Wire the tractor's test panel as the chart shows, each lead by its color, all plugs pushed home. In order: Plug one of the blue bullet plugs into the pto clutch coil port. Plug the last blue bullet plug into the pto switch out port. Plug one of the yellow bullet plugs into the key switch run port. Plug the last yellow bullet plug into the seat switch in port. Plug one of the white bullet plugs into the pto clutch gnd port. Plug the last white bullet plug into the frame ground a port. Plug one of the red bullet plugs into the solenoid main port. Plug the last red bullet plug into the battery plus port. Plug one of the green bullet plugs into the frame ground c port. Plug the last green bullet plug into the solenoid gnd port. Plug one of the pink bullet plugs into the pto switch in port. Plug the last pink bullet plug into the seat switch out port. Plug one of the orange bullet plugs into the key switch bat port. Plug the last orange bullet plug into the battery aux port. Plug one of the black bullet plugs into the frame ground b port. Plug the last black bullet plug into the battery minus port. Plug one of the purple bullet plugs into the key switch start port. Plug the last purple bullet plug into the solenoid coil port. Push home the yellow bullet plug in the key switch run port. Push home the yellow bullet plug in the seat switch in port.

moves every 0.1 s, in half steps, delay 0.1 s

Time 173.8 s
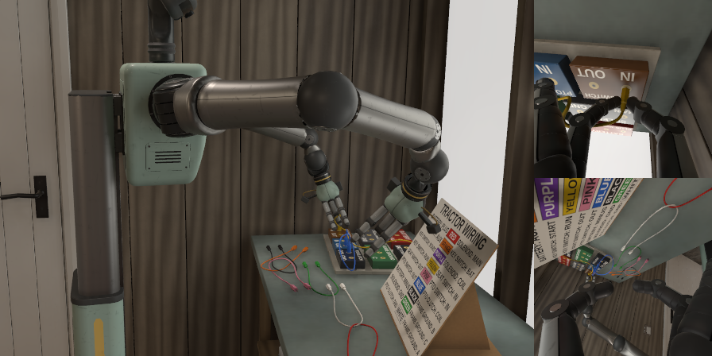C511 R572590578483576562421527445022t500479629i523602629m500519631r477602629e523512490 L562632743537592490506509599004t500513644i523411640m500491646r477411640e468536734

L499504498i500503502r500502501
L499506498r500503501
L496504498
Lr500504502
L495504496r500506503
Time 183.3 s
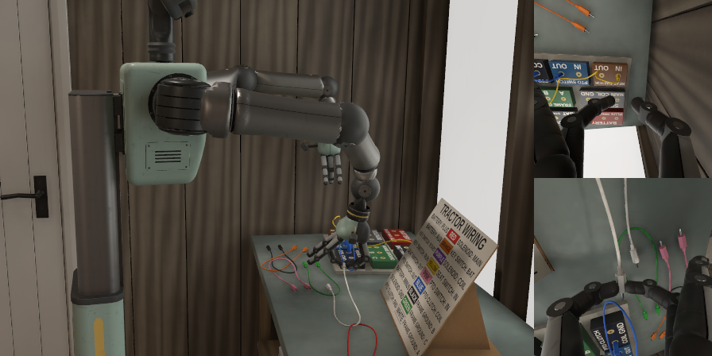C511 R553626633474595519407470520005t500486628i523591639m500509630r477590639e542529557 L554593745507600505503495600021t500520644i523397629m500482646r477398630e478509728

R503384459522574536500i500499501r500495503
R506376442518576536500r500495503
R506376432512574535500
R504378429510568532500i500499500r500496502e466484370
R504378429512562528500
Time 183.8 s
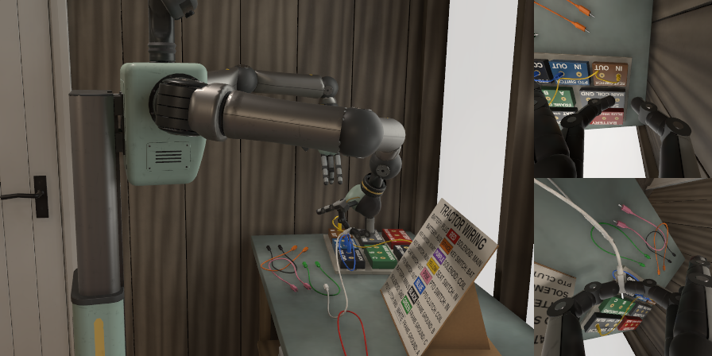C511 R555597621471582550446443562005t500486629i523589640m500509630r477585642e538527516 L554593745507600505503495600021t500520644i523397629m500482646r477398630e478509728

R505378431515554521500i500498501m500493496r500497501
R504380432516546516500i500495503r500497501
R505380433516538509500t500504498i500494503r500497501
R506380435517534503500r500497501
R505376441520530498500
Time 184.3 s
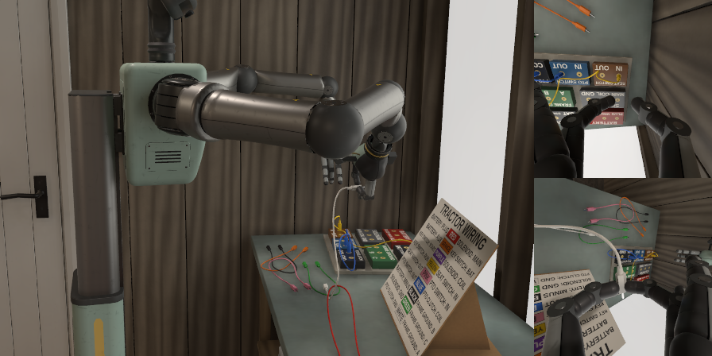C511 R557560600490569572488428568005t500486629i523583643m500509630r477579644e521521488 L554593745507600505503495600021t500520644i523397629m500482646r477398630e478509728

R502374450521524492500i500496502e435472438
R501368463522520487500
R499364474523514481500
R498366487521510478500
R498368497521508478500
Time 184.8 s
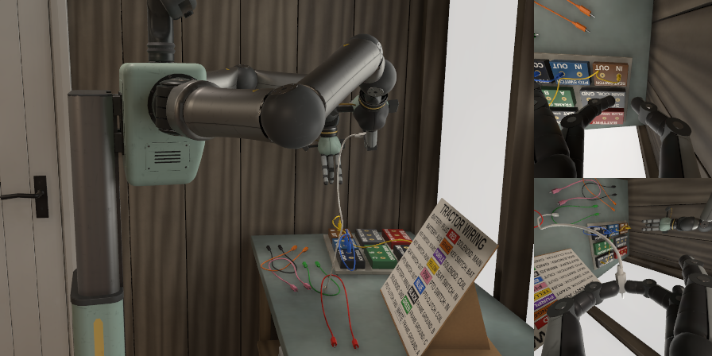C511 R558529591510555583489418556005t500486629i523579645m500509630r477578645e505515475 L554593744507600505503495600021t500520644i523397629m500482646r477398630e478509728

R497398500516506481500
R497432500511502488500
R497464500505500494500
hold
R497500500502500499500
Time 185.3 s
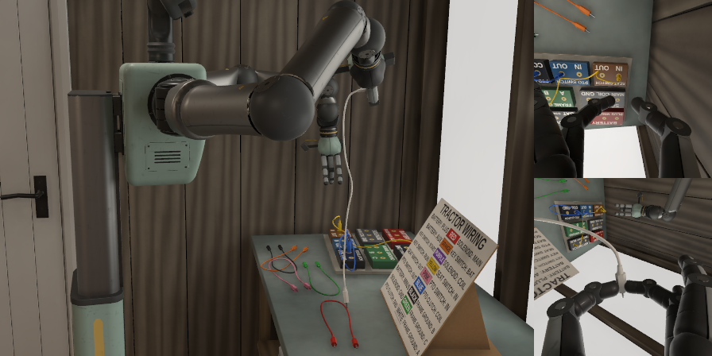C511 R558509591519544588480414548005t500486629i523579645m500509630r477578645e504513474 L554593744507600505503495600021t500520644i523397629m500482646r477398630e478509728

hold
hold
hold
hold
R497498502
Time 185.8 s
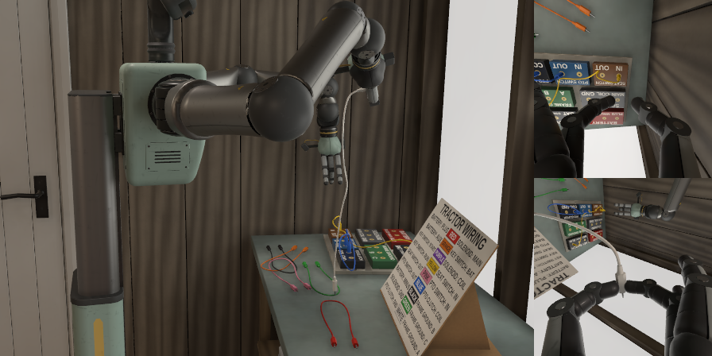C511 R558509591520543588480414547005t500486629i523579645m500509630r477578645e503514473 L554593744507600505503495600021t500520644i523397629m500482646r477398630e478509728

R498498504
hold
hold
hold
hold
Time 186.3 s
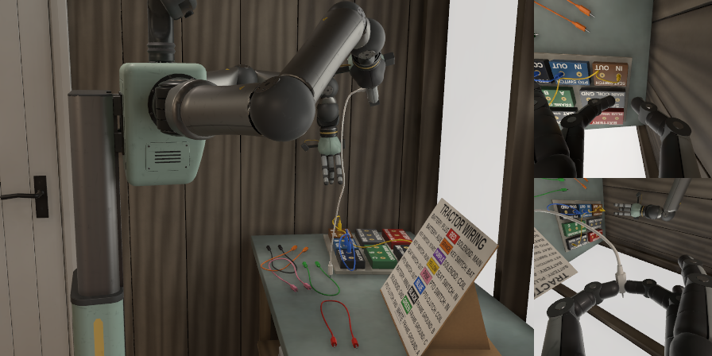C511 R558509592520543588480414547005t500486629i523579645m500509630r477578645e504514474 L554593745507600505503495600021t500520644i523397629m500482646r477398630e478509728

hold
hold
hold
hold
hold
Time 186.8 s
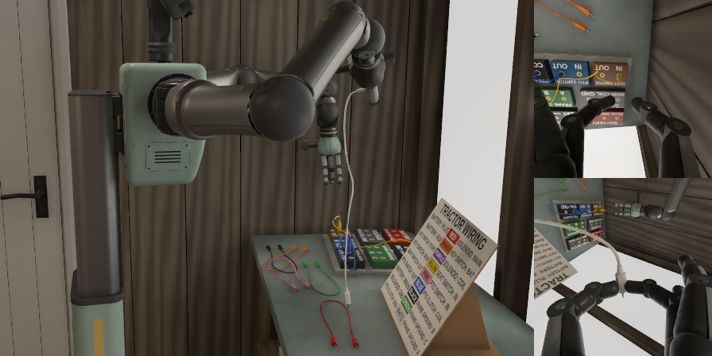C511 R558509592520543588480414547005t500486629i523579645m500509630r477578645e504514474 L554593745507600505503495600021t500520644i523397629m500482646r477398630e478509728

hold
hold
hold
hold
hold
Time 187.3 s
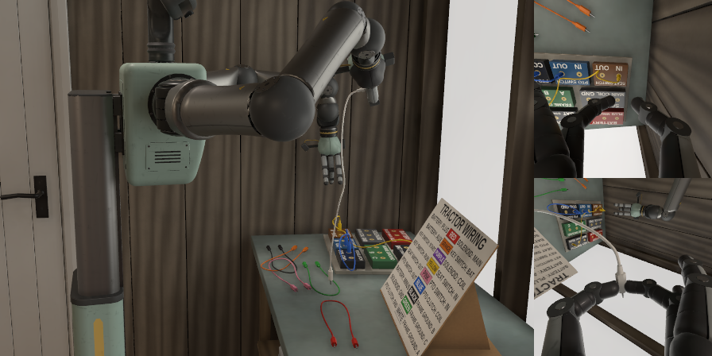C511 R558509592520543588480414547005t500486629i523579645m500509630r477578645e504514474 L554593745507600505503495600021t500520644i523397629m500482646r477398630e478509728

hold
R472498502499494498500 L497492482497508500500e502488496
R443500506497488500500 L498486462496520498500e499478498
R417502507497480500500 L498478448495530496500e493470500
R408508508496476501500 L497478439492538496500e493474500
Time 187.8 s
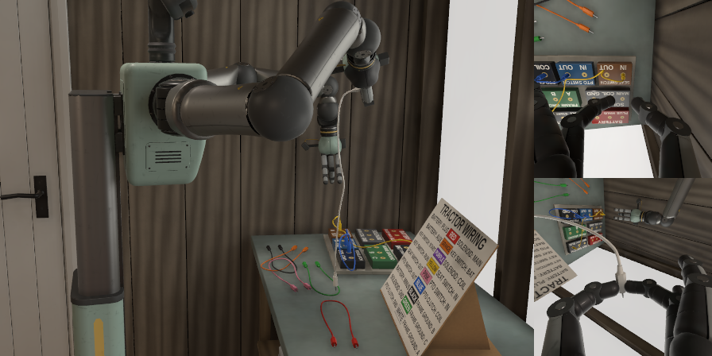C511 R550509593514545588477415547005t500486629i523579645m500509630r477578645e501513472 L555592739508600502513497599021t500520644i523397629m500482646r477398630e476504729

R431522506493482505500 L498478438489544495500
R465532505494490509500 L500480441491548494500
R487530502496494508500 L501482446492548491500
R497522500 L499482447490548490500
R497516500 L498480448490548490500
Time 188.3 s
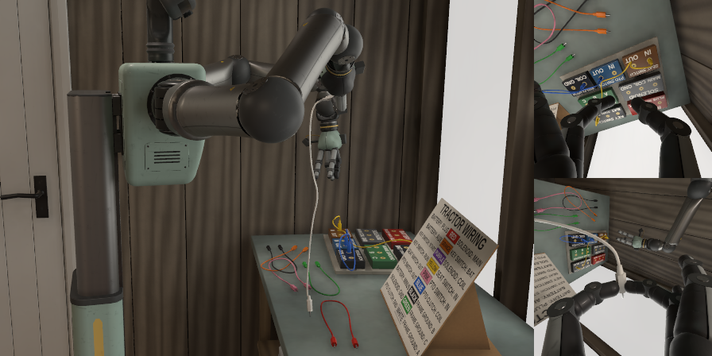C511 R538516594502549587475416548005t500486629i523579645m500509630r477578645e500514471 L555586722513598488557503582021t500520644i523397629m500482646r477398630e472501731

R494512499 L499478450492548489500
R494512499 L497480451492550486500
R497512500 L498484452491550484500
R498514501 L500484454493548483500
R500518503 L500484454492548481500
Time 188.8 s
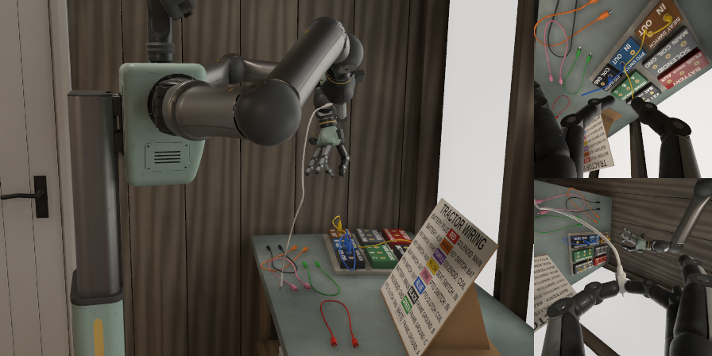C511 R538520594502549587475416548005t500486629i523579645m500509630r477578645e498515470 L556581708517595474588497548021t500520644i523397629m500482646r477398630e469500732

R504528517500502503500 L500484454493548480500
R508540533499502506500e531504517 L498484455494548477500
R514552551494506516500 L498482455494548477500
R518560561489512527500 L499484457494546477500
R519566562488516535500 L501486456494546475500
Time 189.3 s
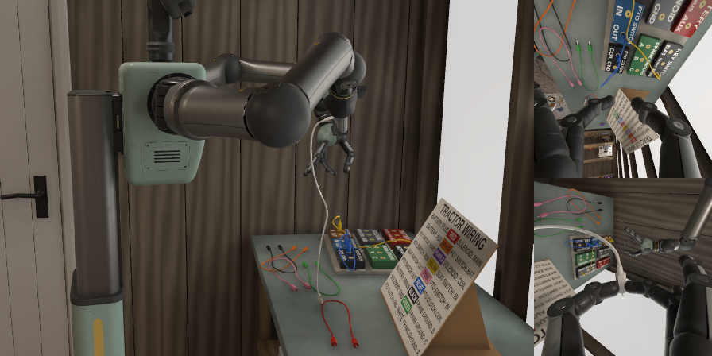C511 R541531602500551586484415551005t500486629i523579645m500509630r477578645e509517477 L556577696521590461598482510021t500520644i523397629m500482646r477398630e466500734

R520562557487518538500 L501486456495546472500
R519558552484520540500 L498482455497544471500
R518556551483520539500 L496480452497542471500
R522556548483522539500e557506568 L497482451497542471500
R525558546481524540500 L499484450495542469500
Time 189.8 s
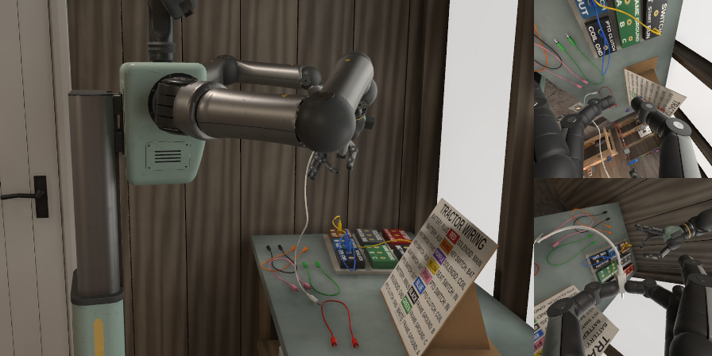C511 R548549619493563578529427562005t500486629i523579645m500509630r477578645e526521494 L557572682525581448583454468021t500520644i523397629m500482646r477398630e464501736

R526558545480526538500 L501484448497540468500
R528558544479526536500 L499484450497538468500
R530560543481526535500 L499480447498536465500
R530562543481526533500 L500480444498536465500
R531564544482524530500 L498482441499534467500
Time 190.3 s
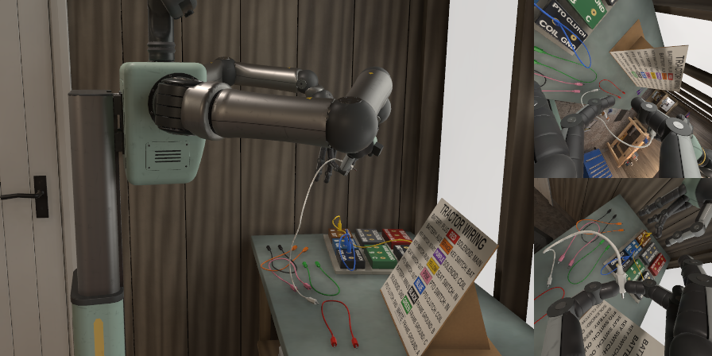C511 R556565630486571569562452562005t500486629i523579645m500509630r477578645e537524514 L557568669527573437553434447021t500520644i523397629m500482646r477398630e463503737

R534564545482522527500 L493488434499532467500
R527552535485516517500e519504565 L486504431498526470500e509508496
R516534523491510508500 L482516432499522474500e511510495
R507514510497506502500 L479518442499512484500e510518498
R500502500 L481518459
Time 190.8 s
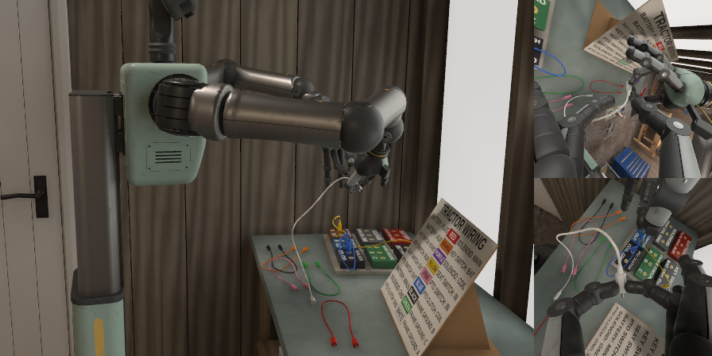C511 R563578640482577561578473556005t500486629i523579645m500509630r477578645e541526529 L555569652529565429518424438021t500520644i523397629m500482646r477398630e465506736

L490512478500500500500
hold
L499498498
hold
R497498500
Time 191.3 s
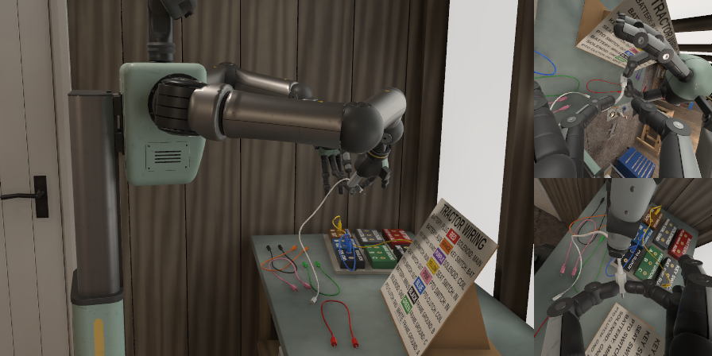C511 R563579639483577562578473556005t500486629i523579645m500509630r477578645e541526529 L553571648529564429518424438021t500520644i523397629m500482646r477398630e465507736

hold
L497498500
R498496497
hold
hold
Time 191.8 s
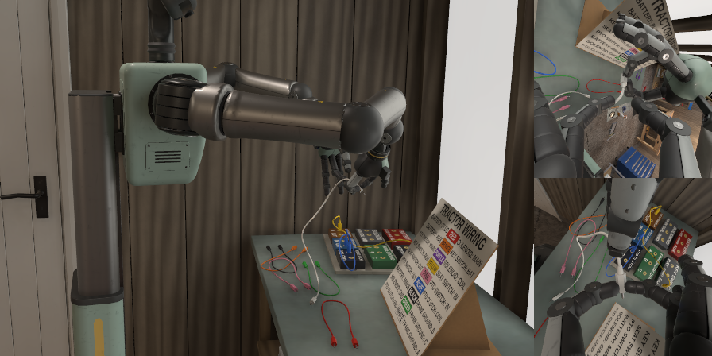C511 R563578639483577562578473556005t500486629i523579645m500509630r477578645e541526528 L553571648529564429518424438021t500520644i523397629m500482646r477398630e465507736

L497498500
hold
hold
L498500497
L504506492498500501500
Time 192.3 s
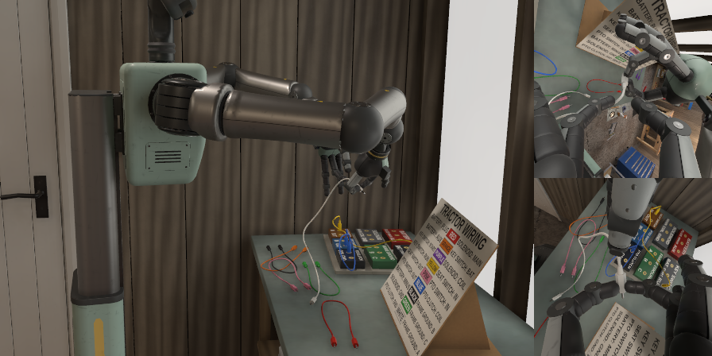C511 R563578639483577562578473556005t500486629i523579645m500509630r477578645e541526528 L553571648529564429518424438021t500520644i523397629m500482646r477398630e465507736

L511512485496500501500
L517520479496500501500
L520524476496498501500
L518520477496498501500
L511512485
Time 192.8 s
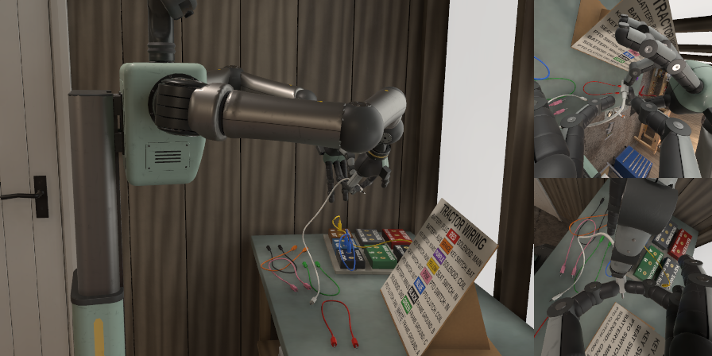C511 R563578639483577562578473556005t500486629i523579645m500509630r477578645e541526528 L558576643529562427519421441021t500520644i523397629m500482646r477398630e471511733

L504504492
hold
hold
hold
Lt500499500m500501500r500499499
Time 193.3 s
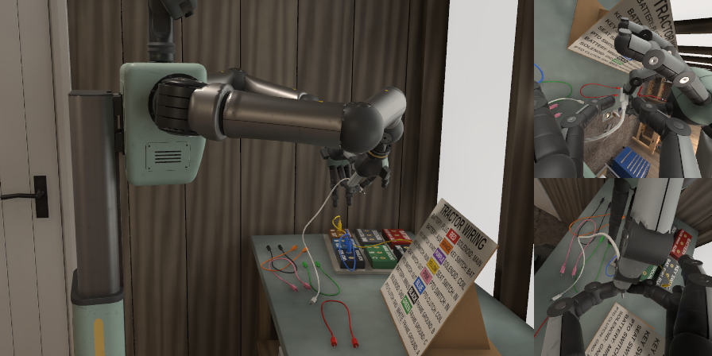C511 R563578639483577562578473556005t500486629i523579645m500509630r477578645e541526528 L559577642529561427519421442021t500520644i523397629m500482646r477398630e472511732

L499500498t500496500m500505500
hold
L496500498t500496500m500505500
Lt500496500m500505500
Lt500496500m500505500
Lt500501500m500505500
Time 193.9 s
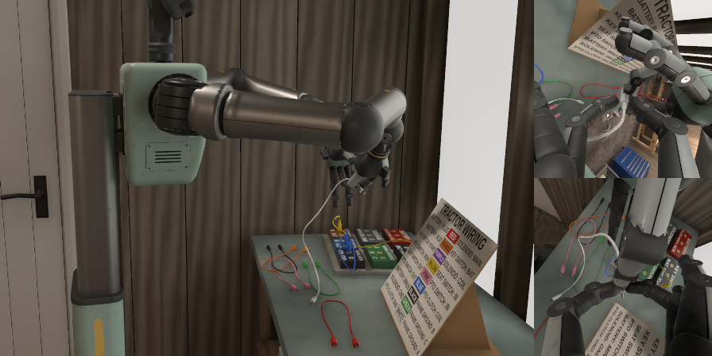C511 R563578639483577562578473556005t500486629i523579645m500509630r477578645e541526528 L559577642529561427519421442010t500516645i523397629m500488647r477399631e472511733

Lm500502500
Lt500490496i500501501m500515493r500500499
Lt500478490i500504504m500529483r500503502
Lt500471485i500508506m500538473r500505504
Li500508506r500506504
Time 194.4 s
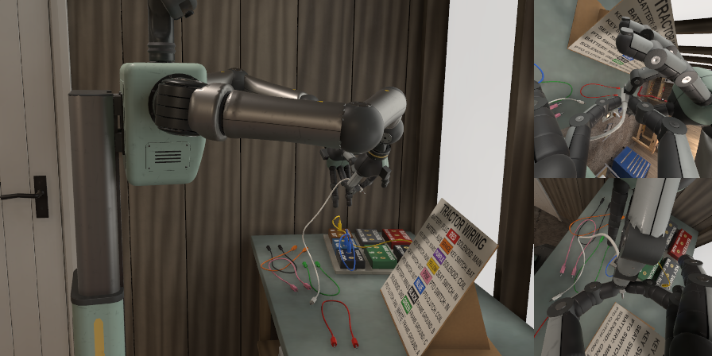C511 R563578639483577562578473556005t500486629i523579645m500509631r477578645e541526528 L559577642529561427519421442005t500514644i523400631m500491646r477404634e472511732

Rt500503499i500499500m500495497 Li500506505m500538473r500504503
Rt500501500m500498499 Li500507504r500503502
Rt500499500i500501500m500501500 Li500507504
Ri500501500 Li500507504
Rt500498500m500501500 Li500507504r500498499
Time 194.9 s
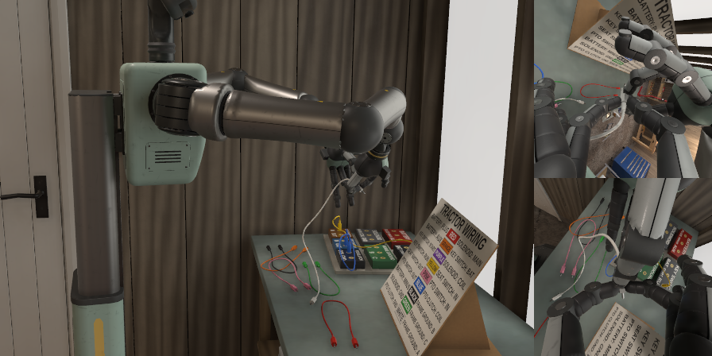C511 R563578639483577562578473556006t500486629i523579645m500510631r477578645e541526528 L559577642529561427519421441004t500513644i523412639m500491646r477413641e472511732

Rm500502500 Li500507504
Rt500496500m500503500 Li500507504
Rt500494500i500510495m500508500r500510495 Li500506503
Ri500516490r500514492
Rt500497500i500516489r500514492
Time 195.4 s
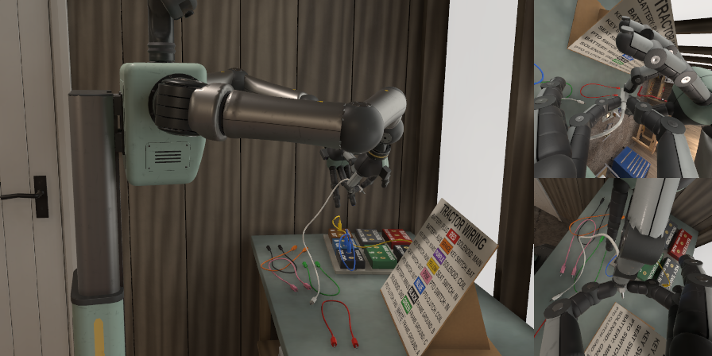C511 R563578639483577562578473556016t500481629i523584643m500515631r477583643e541526528 L559577642529561427519421442004t500513644i523421645m500491646r477411640e472511733

Ri500512491r500513492
Ri500509493r500510493
R499498496i500506495r500508493
R510492476i500504497
R525484451
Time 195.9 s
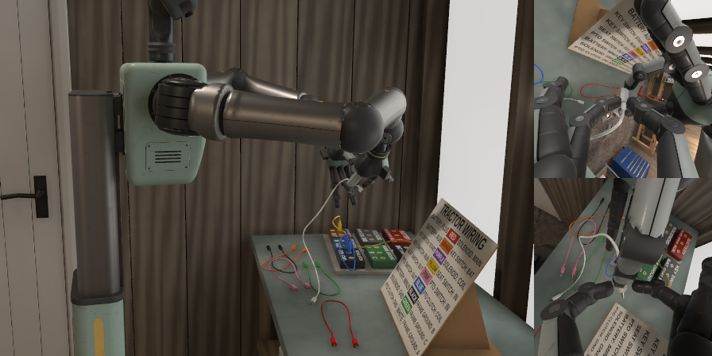C511 R564578638483577562578473556021t500479629i523601630m500519631r477598633e541526527 L559577642529561427519421442004t500513644i523422645m500491646r477411640e472511733

R535480427494504495500i500501499r500506494
R537480413486508488500
R529484416475512478500
R521488425467516470500i500503497r500504496e494452477
R514492432462518466500i500503498e495436489
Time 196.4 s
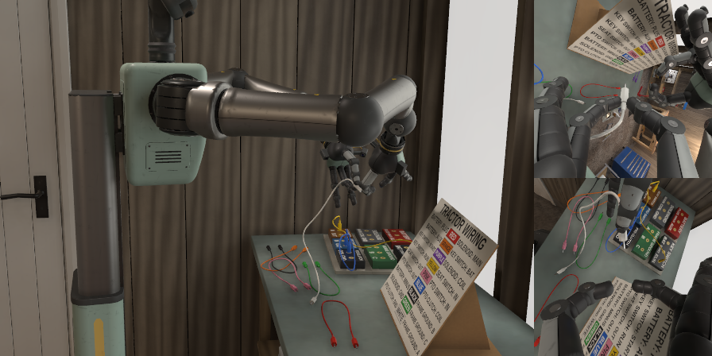C511 R573574618497586552579470554022t500479629i523599632m500519631r477599632e538517517 L559577642529561427519421441004t500513644i523422645m500491646r477411640e472512733

R513494435462518466500e494426499
R515496434463518467500i500503497e495428506
R514498429464518469500e494434512
R512498440474512477500i500501499r500504496e492446510
R509498457484506484500e492462503 L499498498
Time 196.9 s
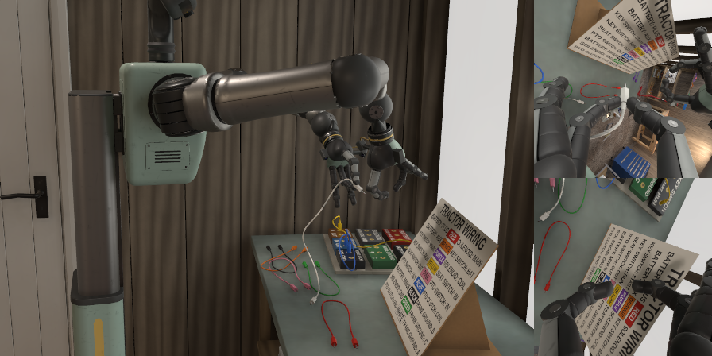C511 R578574600530593519578464551022t500479629i523603629m500519631r477598633e536500516 L559577642529561427519421442004t500513644i523422645m500491646r477411640e472512732

R504498475493504493500e496480505
hold
Rr500504496
hold
hold
